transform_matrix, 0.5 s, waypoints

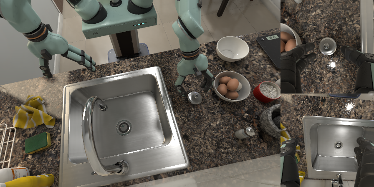R 642 -221 1111, 0 0 -100, 0 100 0, 152, tips 0 -92 177, 15 90 178, -15 90 178. L 781 277 976, 38 18 -91, 4 -98 -18, 68, tips 0 48 177, 15 -43 178, -15 -43 178. Camera 1033 31 1569, -44 1 -90, 19 98 -8
right matrix: -1.000 0.000 0.000 0.642 0.000 1.000 0.000 -0.221 0.000 0.000 -1.000 1.111; gripper: 0.152; thumb: 0.000 -0.092 0.177; index: 0.015 0.090 0.178; middle: -0.015 0.090 0.178
left matrix: 0.925 0.042 0.378 0.781 -0.029 -0.983 0.181 0.277 0.379 -0.178 -0.908 0.976; gripper: 0.068; thumb: 0.000 0.048 0.177; index: 0.015 -0.043 0.178; middle: -0.015 -0.043 0.178

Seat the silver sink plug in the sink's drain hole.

left matrix: 0.924 0.042 0.380 0.783 -0.029 -0.983 0.180 0.280 0.381 -0.177 -0.907 0.972; gripper: 0.053; thumb: 0.000 0.040 0.177; index: 0.015 -0.034 0.178; middle: -0.015 -0.034 0.178
